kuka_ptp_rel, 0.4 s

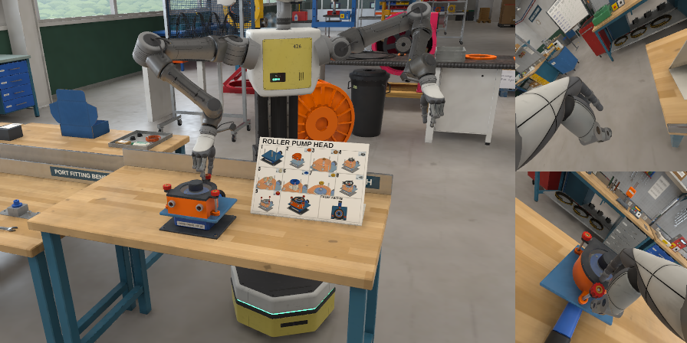R joints 73 81 -106 125 -149 63 -65, 472 -395 1013, 0 -1 -100, 87 -50 0, 25, tips 14 22 134, 16 80 135, 7 47 80, -11 43 72. L joints 4 112 -36 131 39 -29 73, 486 477 1159, 0 -1 -100, -100 0 0, 24, tips 14 -23 134, 16 -79 135, 7 -47 80, -11 -44 72. Torso joints 918. Base. Camera 2111 -485 1638, -92 16 -35, 18 98 -2

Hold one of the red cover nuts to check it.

R: PTP_REL {A1 -0.12, A2 -0.07, A3 -0.01, A4 -0.04, A5 -0.14, A6 -0.01, A7 0.11}
R: GRIP(22.2)
R: SET_thumb({thumb_x 0.3, thumb_y 3.0, thumb_z 0.1})
R: SET_index({index_x 0.0, index_y -3.2, index_z 0.1})
L: PTP_REL {A1 0.01, A2 -0.03, A3 0.04, A4 0.01, A5 0.07, A6 -0.05, A7 -0.06}
L: GRIP(24.2)
